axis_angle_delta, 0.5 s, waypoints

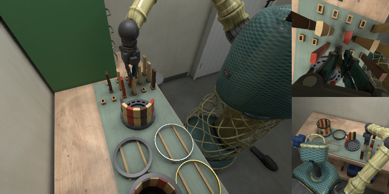R 711 -31 156, 0 0 -100, -95 -32 0, 13. Base. Camera 691 562 653, -6 -65 -76, -100 8 1

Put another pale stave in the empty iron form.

position: 0.0 0.0 2.5; rotation: -0.33 -0.52 -0.79 0.5; gripper: 0.7
base: 0.0 0.0 0.0
